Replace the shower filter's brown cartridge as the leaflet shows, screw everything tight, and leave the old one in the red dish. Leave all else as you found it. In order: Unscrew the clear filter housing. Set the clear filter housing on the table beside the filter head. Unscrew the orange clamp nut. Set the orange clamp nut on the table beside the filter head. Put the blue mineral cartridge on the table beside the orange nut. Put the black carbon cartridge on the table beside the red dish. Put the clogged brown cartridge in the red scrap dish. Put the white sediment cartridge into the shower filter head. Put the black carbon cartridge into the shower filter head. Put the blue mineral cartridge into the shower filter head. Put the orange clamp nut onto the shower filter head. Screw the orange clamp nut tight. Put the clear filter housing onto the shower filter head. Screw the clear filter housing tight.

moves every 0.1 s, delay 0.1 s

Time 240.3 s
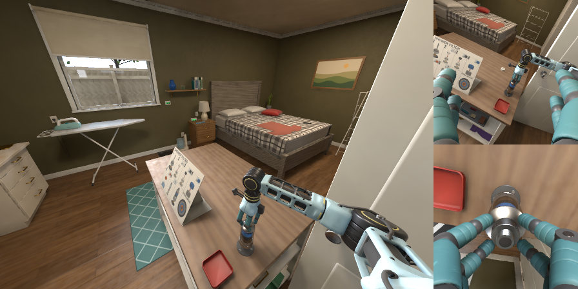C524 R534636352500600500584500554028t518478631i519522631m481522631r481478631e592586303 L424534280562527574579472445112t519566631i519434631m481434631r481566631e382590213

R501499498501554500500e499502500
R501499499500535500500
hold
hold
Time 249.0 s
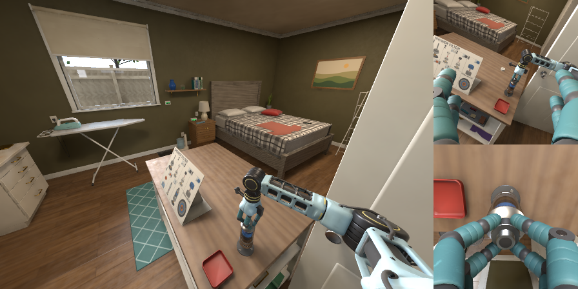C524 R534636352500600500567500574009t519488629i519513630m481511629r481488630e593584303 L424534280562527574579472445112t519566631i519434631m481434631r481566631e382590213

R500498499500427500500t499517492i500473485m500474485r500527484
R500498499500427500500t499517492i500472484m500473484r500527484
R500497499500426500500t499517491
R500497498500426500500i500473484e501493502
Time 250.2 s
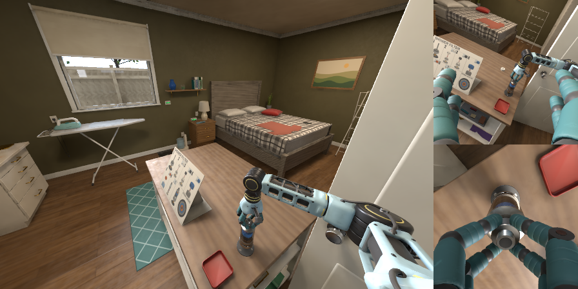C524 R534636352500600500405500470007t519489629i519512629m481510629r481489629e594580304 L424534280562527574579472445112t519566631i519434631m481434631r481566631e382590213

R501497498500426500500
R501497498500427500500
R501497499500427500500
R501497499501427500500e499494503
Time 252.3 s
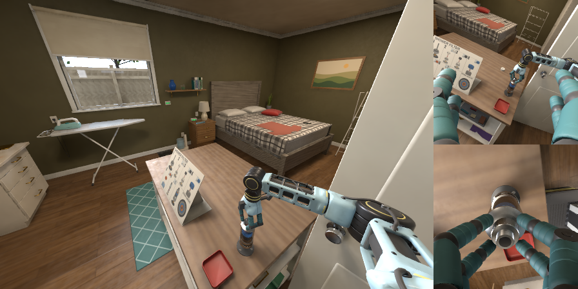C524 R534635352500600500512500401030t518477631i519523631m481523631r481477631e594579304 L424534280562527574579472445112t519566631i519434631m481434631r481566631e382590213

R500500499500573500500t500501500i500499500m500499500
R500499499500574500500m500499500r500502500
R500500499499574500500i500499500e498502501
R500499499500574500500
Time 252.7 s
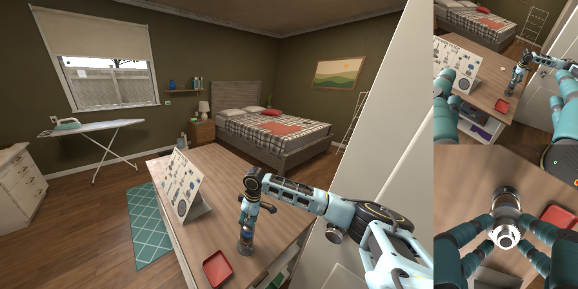C524 R534635352500600500432500427029t519478631i519523631m481523631r481477631e594580304 L424534280562527574579472445112t519566631i519434631m481434631r481566631e382590213

R500499499500574500500
R500499499500574500500
R501500499500574500500
R501500499500574500500
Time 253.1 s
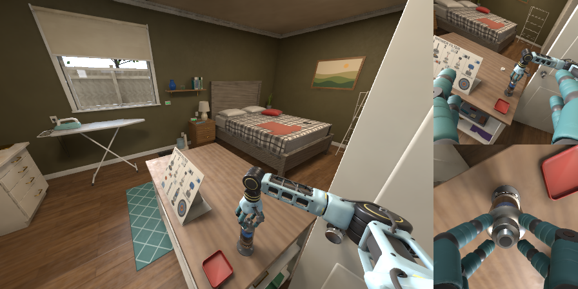C524 R534635352500600500400500506028t519478631i519522631m481522631r481478631e594581304 L424534280562527574579472445112t519566631i519434631m481434631r481566631e382590213

R501500499500574500500
R500499499500574500500
R500499499500574500500e499502500
R500499499501573500500
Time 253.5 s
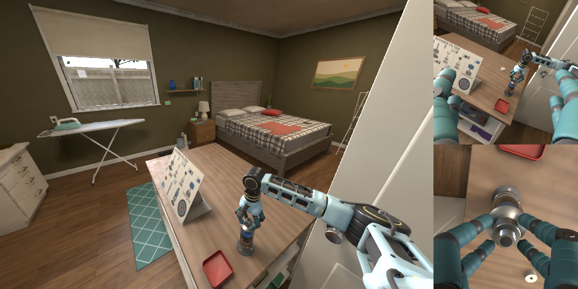C524 R534635352500600499441501581028t519478631i519522631m481522631r481478631e593582304 L424534280562527574579472445112t519566631i519434631m481434631r481566631e382590213

R500499499501573500500
R500499499501574500500
R501500499500574501500
R501500499500574500500
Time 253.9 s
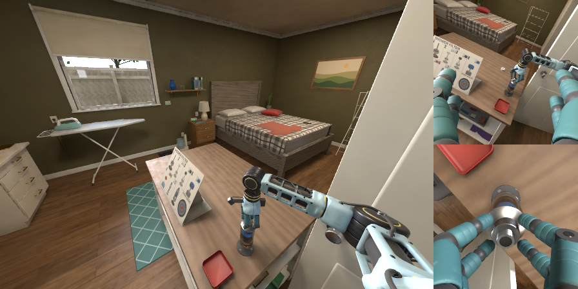C524 R534635352500600500524500597028t519478631i519522631m481522631r481478631e593584304 L424534280562527574579472445112t519566631i519434631m481434631r481566631e382590213

R501500499500574500500
R500499499500572500500
R500499499501565500500e499502500
R500500498500554500500
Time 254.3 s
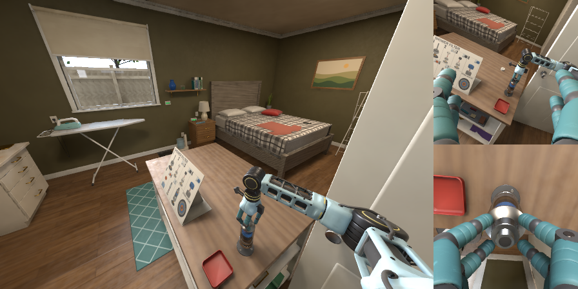C524 R534635352500600499589500545028t519478631i519522631m481522631r481478631e592586303 L424534280562527574579472445112t519566631i519434631m481434631r481566631e382590213

R501499499500535500500
hold
hold
hold
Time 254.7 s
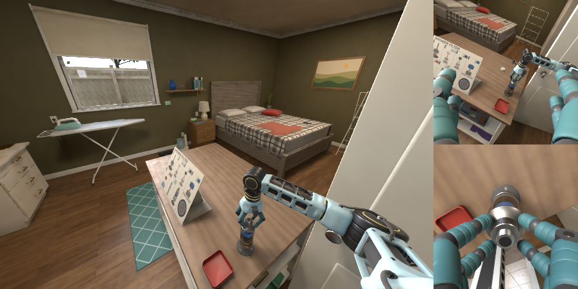C524 R534635352500600500600500507028t519478631i519522631m481522631r481478631e593585303 L424534280562527574579472445112t519566631i519434631m481434631r481566631e382590213

hold
R500500499501499500500t500505500i500495500m500495500r500505500
R500500499501497500500
R500499499500496500500t500505500i500495500m500495500r500505500
R500499499500494500500t500505500i500495500m500495500r500505500
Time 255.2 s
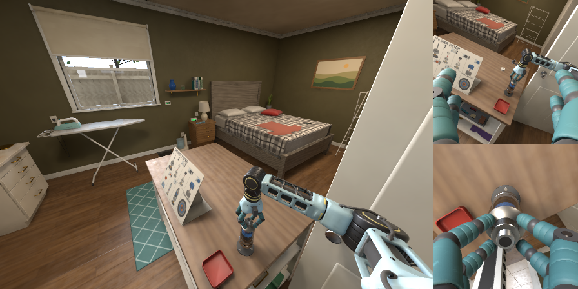C524 R534635352500600500600500508020t519482631i519519631m481519631r481482631e593585303 L424534280562527574579472445112t519566631i519434631m481434631r481566631e382590213

R500499499500487500500t500502500i500498500m500498500r500502500
R500500499500478500500t500508497i500487496m500488496r500513496
R501500499500460500500t500517492i500474487m500475488r500526487
R501499498500444500500t500520489i500469482m500470483r500531482
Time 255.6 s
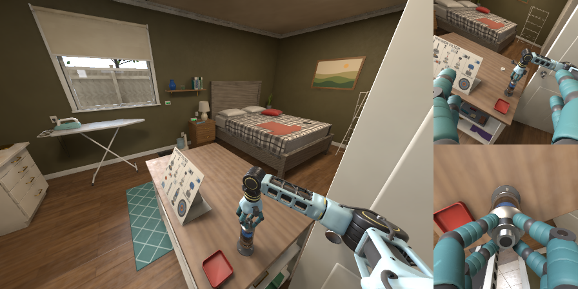C524 R534635352500600500596500526011t519487630i519514631m481514630r481486631e593585303 L424534280562527574579472445112t519566631i519434631m481434631r481566631e382590213

R500499498500433500500t500516492i500475486m500476487r500525486
R500498499500428500500t499513495i500478489m500480490r500523489
R500498499500427500500t499512496i500480490m500481491r500521490
R500498499500426500500t499511496m500482491
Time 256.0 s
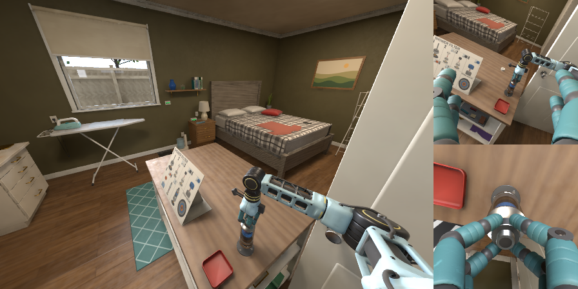C524 R534636352500600500550500587006t519489629i519512630m481511629r481488630e593584303 L424534280562527574579472445112t519566631i519434631m481434631r481566631e382590213

R500499498500426500500t499510496i500482491m500483492r500519491
R500499499500426500500t499508497i500485494m500486494r500516493
R500499499500427500500t499506497i500487494m500489495r500513494
R500499499500427500500t499505498i500489495m500490496r500512495
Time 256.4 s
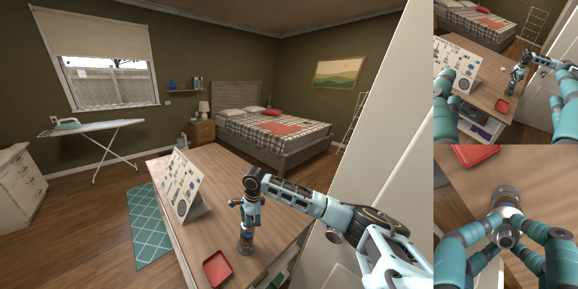C524 R534635352500600500466500594007t519489630i519512630m481512630r481488630e593583304 L424534280562527574579472445112t519566631i519434631m481434631r481566631e382590213

R500499498500427500500t499505498i500490496m500492497r500510496e501493502
R500499499500426500500t499505499
R500499499500426500500
R500499499500426500500
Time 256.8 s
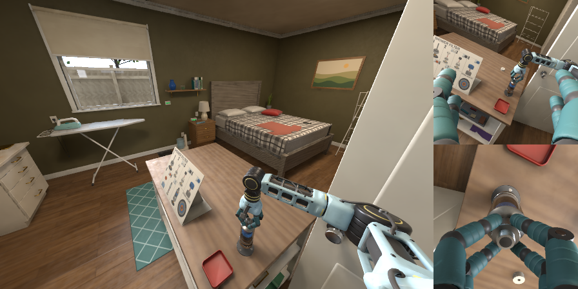C524 R534635352500600500406500534008t519488630i519513630m481512630r481487630e594580304 L423534280562527574579472445112t519566631i519434631m481434631r481566631e382590213

R501500498500426500500t499504498i500491497m500493497r500509496
R501500499500426500500t499503499i501493498m501494498r501508497
R500500499500427500500t499502499i501494498m501495498r501506498
R500500499500427500500
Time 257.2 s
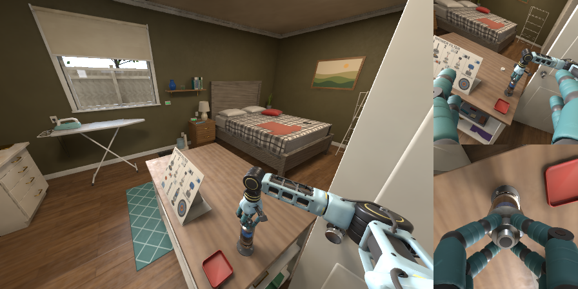C524 R534635352500600500414500450009t519488630i519513631m481513630r481487630e594580304 L424534280562527574579472445112t519566631i519434631m481434631r481566631e382590213

R500499499500426500500r501507497
R501499499501426500500t499503499i501493497m501494498r501507497
R501498499501426500500t499504499i501492497r501508497
R500497499501428500500i501492497m501493498r501509497
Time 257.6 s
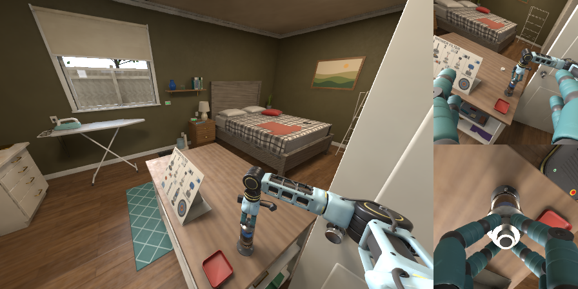C524 R534635352500600500483500401009t519487630i519513630m481513630r481487630e594579305 L423534280562527574579472445112t519566631i519434631m481434631r481566631e382590213

R500497499500435500500i501492497m501492497
R500497499500446500500i501492497r501509497
R500498498500465500500i501493497m501494497r501507497
Rt500503499i501494498m501495498r501506497
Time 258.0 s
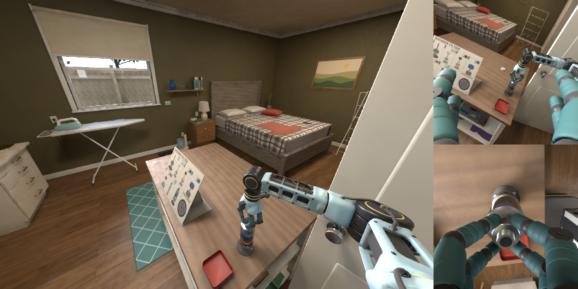C524 R534635352500600500554500416009t519487631i519513630m481513630r481487631e594578305 L424534280562527574579472445112t519566631i519434631m481434631r481566631e382590213

Ri501495498m501496498
R501499499t499502499i501495498m501496499r501506498
Rt499503499i501494498m501495498r501506498
Ri501493498m501494498r501507498
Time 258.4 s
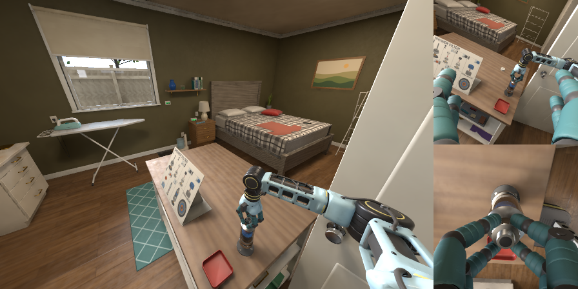C524 R534635352500600500561500421010t519487631i519513631m481513630r481487630e594578305 L424534280562527574579472445112t519566631i519434631m481434631r481566631e382590213

R500492499t499504498i501492497m501492497r501509497
R500481499i501492497r501508497
R500468499i501492497m501493498r501508497e501488503
R500458499i501492497r501508497e500487504
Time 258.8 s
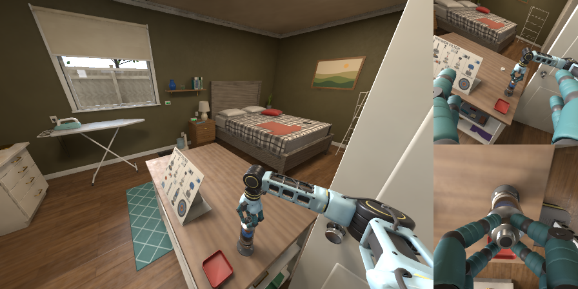C524 R534631352500600500561500421009t519488630i519513631m481513630r481487631e594577305 L424534280562527574579472445112t519566631i519434631m481434631r481566631e382590213

R500455500500502500500t500505499i501490496m501491497r501510496
R499455501500507500500t500506498i501489495m501490495r501511495
R496460506500521500500i501489495r501511495
R491467513500540500500t499505498i501491496m501492497r501510496
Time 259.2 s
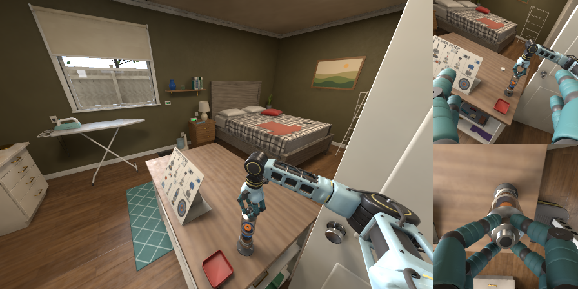C524 R533616352500600500557500418009t519488630i519513630m481512630r481487630e593573307 L424534280562527574579472445112t519566631i519434631m481434631r481566631e382590213

R486479519500556500500t499504499i501492497m501493498r501509497
R482493523500566500500i501492497m501493498r501509497
R482508523500569500500i501491496m501492497r501509496
R485521520500570500500i501492497m501493497r501508496
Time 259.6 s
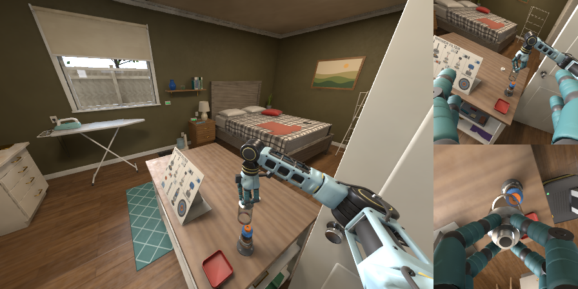C524 R528611360500600500485500401009t519488631i519513630m481513630r481487631e585575312 L424534280562527574579472445112t519566631i519434631m481434631r481566631e382590213

R487529517500570500500t499503499i501494498m501494498r501507497
R489532515500571500500t499502499i501495498m501496498r501506497
R490534514501571500500i501495498m501496499r501506498e483513504
R490535513501571500500i501495498m501496499r501506498
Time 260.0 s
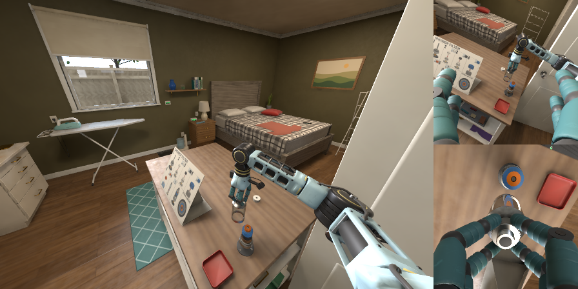C524 R524619366500600499423499437010t519487631i519513630m481513630r481487630e578580314 L424534280562527574579472445112t519566631i519434631m481434631r481566631e382590213

R490536512501570500500t499504498i501493497m501493497r501508497
R490536512501570500500i501491497m501492497r501509497
R491536511501570500500t500505498i501491496m501491496r501509496
R491536511501571500500t500506498i501489495m501490496r501511495
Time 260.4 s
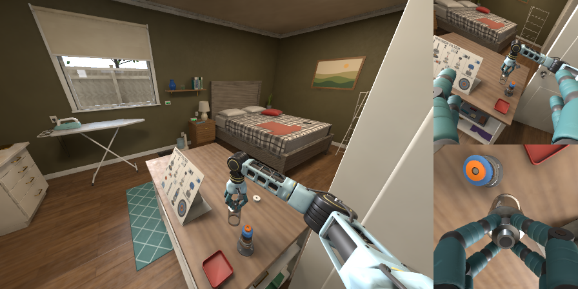C524 R521632370500600499401500515009t519487630i519513630m481513630r481487630e572585315 L424534280562527574579472445112t519566631i519434631m481434631r481566631e382590213

R493538509501560500500t500507498i501488495m501488496r501513495
R496539506501541500500t499507497i501487494m501488495r501513494
R499536503501522500500i501487494m501489495r501513494
R500527500t499506498i501489495m501490496r501512495
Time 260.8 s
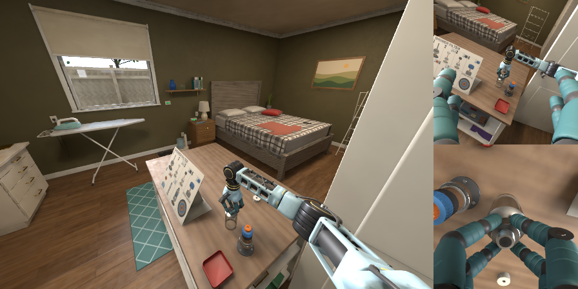C524 R518645374500600499430501572008t519488630i519512630m481512630r481488630e566591314 L424534280562527574579472445112t519566631i519434631m481434631r481566631e382590213

R501517499t499505498i501490496m501491496r501511495
R501508499t499506498i501489496m501490496r501512495
hold
hold
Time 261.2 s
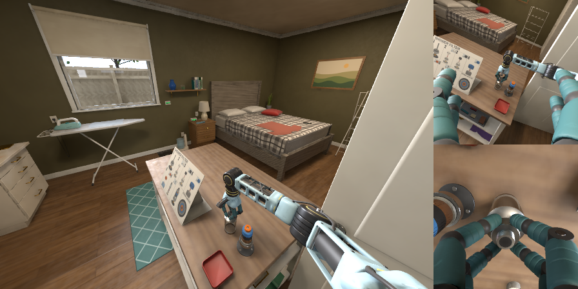C524 R518651374500600500434500575008t519488630i519513630m481512630r481488630e566592314 L424534280562527574579472445112t519566631i519434631m481434631r481566631e382590213

Ri501489495m501490496r501512495
Rt499505498i501489495m501491496r501511495
Rt499504499i501492497m501493497r501508497
Rt500501500i500497499m500498499r500503499
Rt500499500i500501500m500501500r500499500
Rt500497500i500503500m500503500r500497500
Rt500495500i500505500m500505500r500495500
Rt499485500i500515500m500515500r500485500
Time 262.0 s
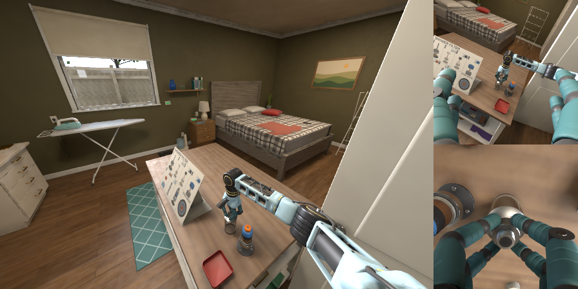C524 R518651374500600500434500575012t519486630i519515630m481514630r481485630e566592314 L424534280562527574579472445112t519566631i519434631m481434631r481566631e382590213

Rt499483500i500517500m500517500r500483500
Rt500489500i500511500m500512500r500489500
Rt500497500i500504500m500504500r500496500
Rm500500501
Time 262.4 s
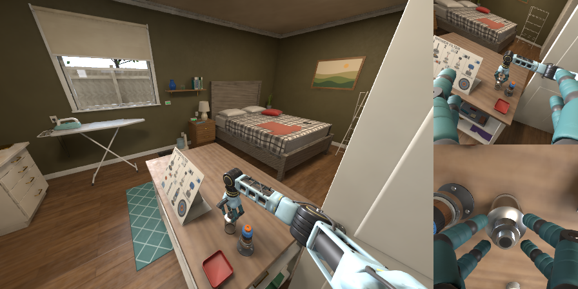C524 R518651374500600500434500575043t519470630i519529631m481529630r481471631e566592314 L424534280562527574579472445112t519566631i519434631m481434631r481566631e382590213

Ri500499501r500501501
Rt500501501
R501497499i500499500r500501500
R501485499
R502472497500504500500
R508468490500524500500e514492501
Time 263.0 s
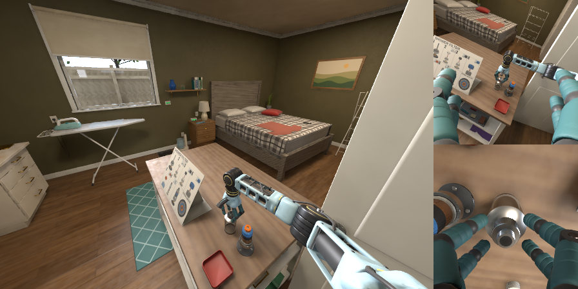C524 R518648374500600500434500575040t519472631i519528631m481528631r481472631e567591314 L424534280562527574579472445112t519566631i519434631m481434631r481566631e382590213

R514471483500546500500e522496496
R519476476500562500500e527500491
R520480472499568500500e527503488
R520484470499570500500e527504486
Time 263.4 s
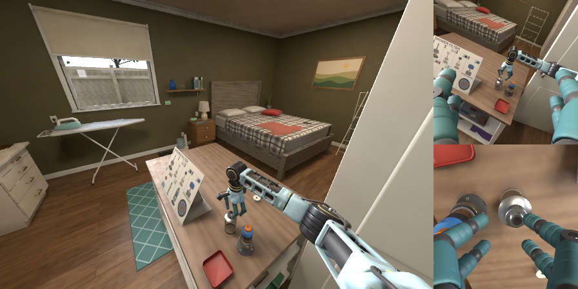C524 R522639368500600501480499598039t519472631i519528631m481528631r481472631e576590311 L424534280562527574578472444112t519566631i519434631m481434631r481566631e382590213

R519488469499570500500
R517494469499571500500
R516499469499571500500
R514504470499571500500
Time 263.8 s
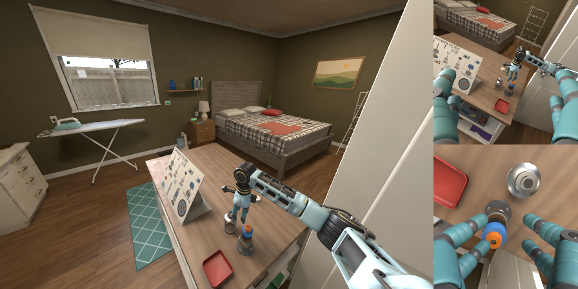C524 R528635358500600501559499581039t519472631i519528631m481528631r481472631e585592305 L424534280562527574578472444112t519566631i519434631m481434631r481566631e382590213

R513507472499570500500
R511509476499564500500
R509509481499555500500
R505506488499537500500
